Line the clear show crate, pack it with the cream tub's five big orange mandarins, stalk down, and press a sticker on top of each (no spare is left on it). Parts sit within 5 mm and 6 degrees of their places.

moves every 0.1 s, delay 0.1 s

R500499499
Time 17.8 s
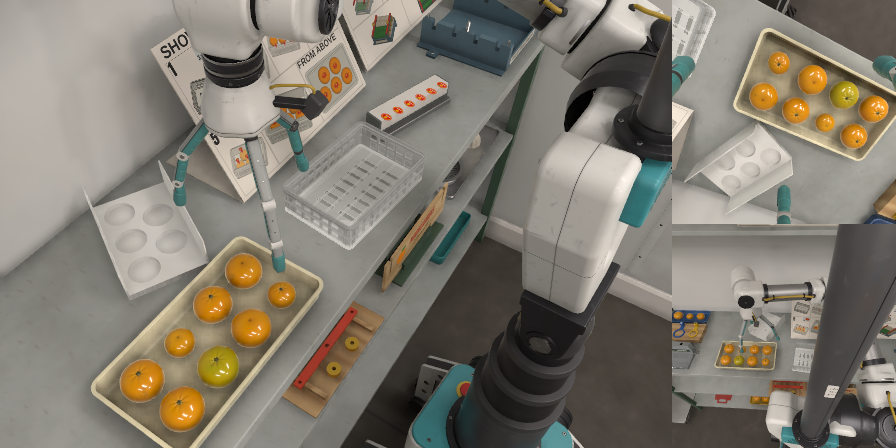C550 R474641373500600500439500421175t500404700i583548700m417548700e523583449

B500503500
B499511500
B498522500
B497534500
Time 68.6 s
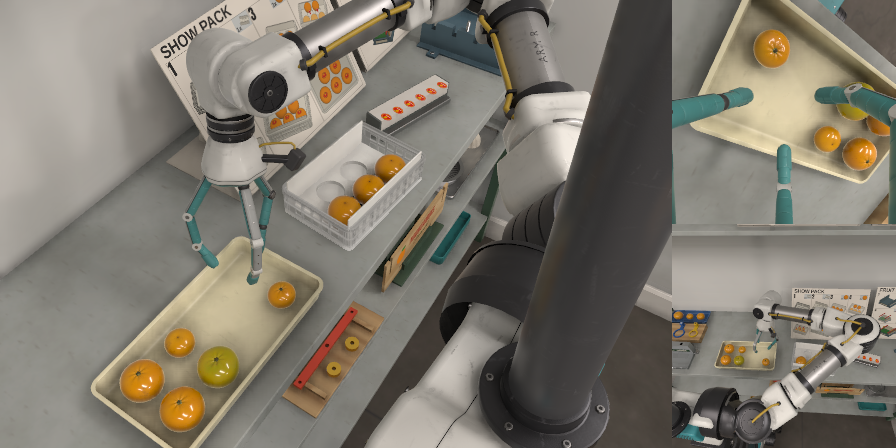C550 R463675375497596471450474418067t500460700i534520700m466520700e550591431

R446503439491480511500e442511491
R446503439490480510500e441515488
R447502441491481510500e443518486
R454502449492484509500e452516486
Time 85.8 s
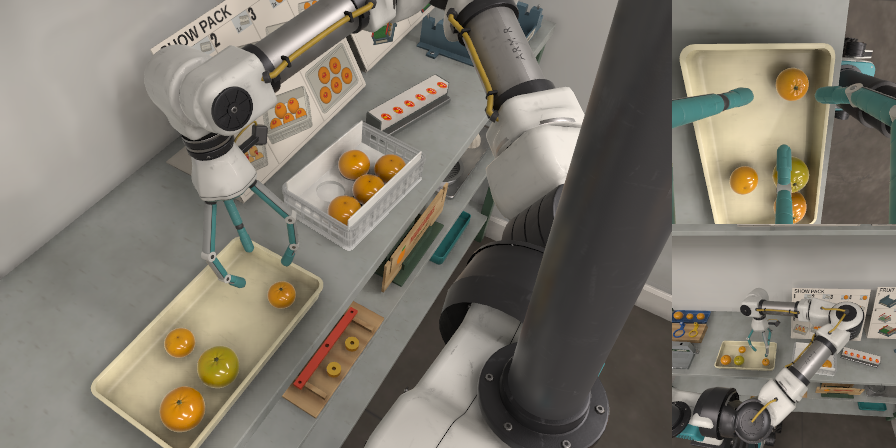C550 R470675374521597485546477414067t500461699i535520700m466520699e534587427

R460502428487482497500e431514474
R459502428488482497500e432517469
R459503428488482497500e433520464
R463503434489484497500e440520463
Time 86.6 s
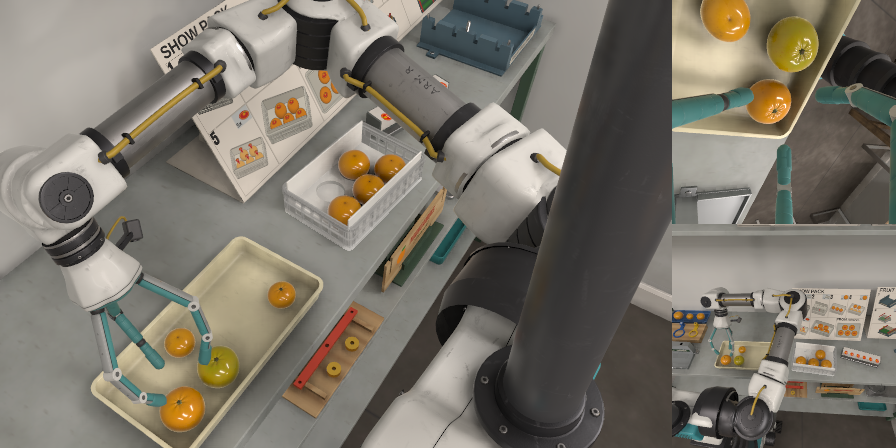C550 R447676332537589472569454444067t500461699i535520700m466520699e493596406

hold
hold
R500507499
R500516499
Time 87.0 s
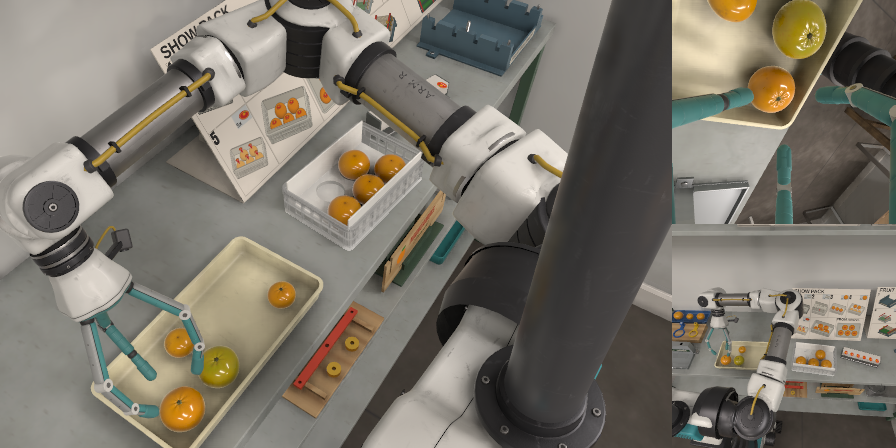C550 R446677330537588471570453446067t500461699i535520700m466520699e491597405

R501527498
R503533497e497517501
R505531495
R506524494
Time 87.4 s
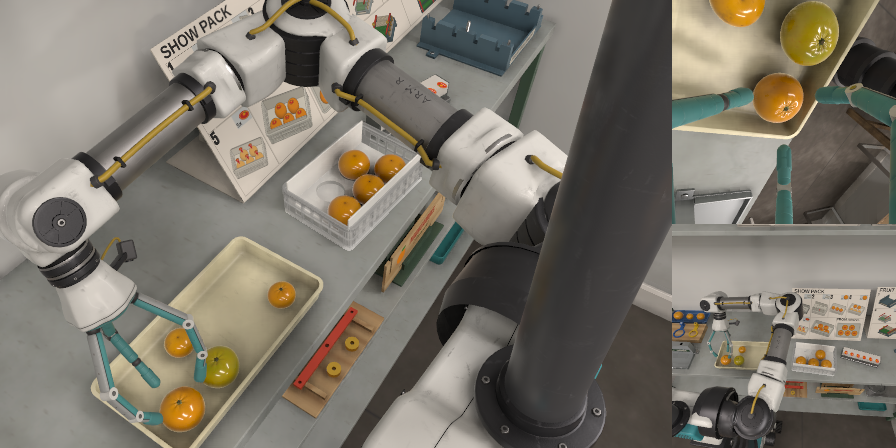C550 R446683330537588471570453446067t500461699i535520700m466520699e491601405

R505515495
Rt500502500i497499500m502499500
R502503498t500508500i493496500m507496500
Rt500512500i489494500m510494500
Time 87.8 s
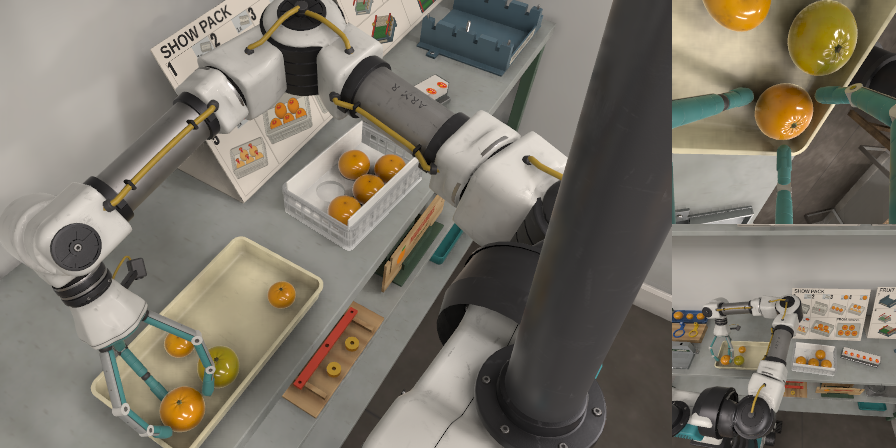C550 R448690329537588471570453446064t500462699i533519700m467519699e490604405

Rt500501500i499499499m501500500
Rt500504499i494496498m505497499
Rt500509497i487492496m512493497
Rt500514497i482489496m517490496
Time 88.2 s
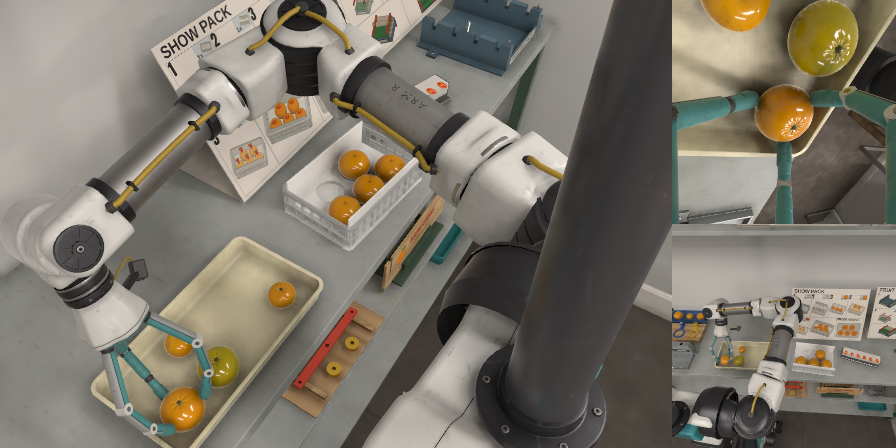C550 R448690329537588471570453446053t500467699i529517699m471517699e490604406

Ri483490496
R500498499
R500492499
R500484499t500511498
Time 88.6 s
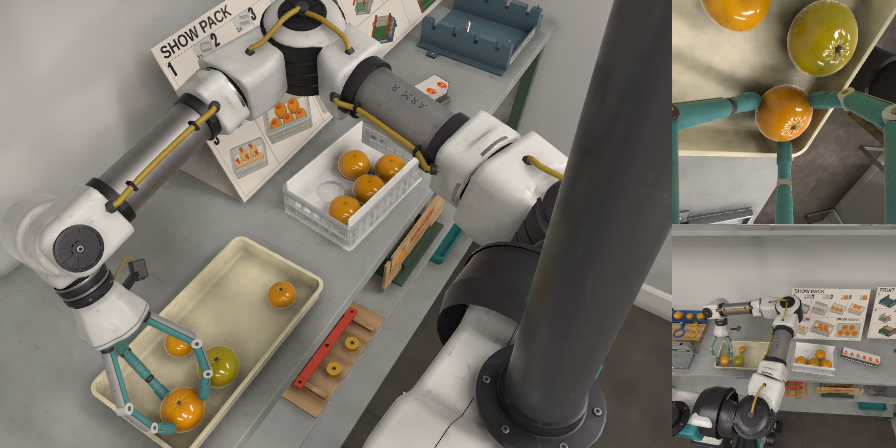C550 R448690329537588471570453446050t500469699i527516699m473516699e490604406

R500472498
R500464500501500501500e505482501
R499462509503500504500e510474503
R499468522507501507500
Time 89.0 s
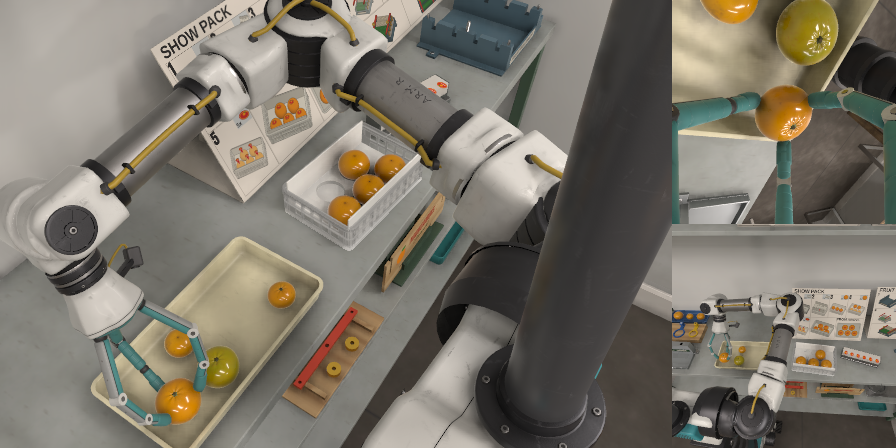C550 R448682329536589472570454446050t500469699i527516699m473516699e491601406

R498478541513503513500
R497489558519504518500
R496496570523505522500e545470524
R496500574525505524500e547473523
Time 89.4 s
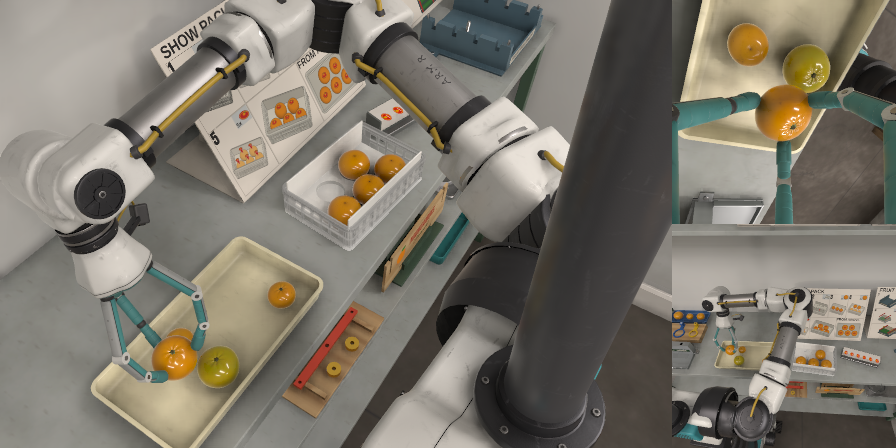C550 R446676343523596484574472438050t500469699i527516699m473516699e499591410

R496501575526505525500e547476521
R496503575526505525500
R495503575526506525500
R495503574525506525500
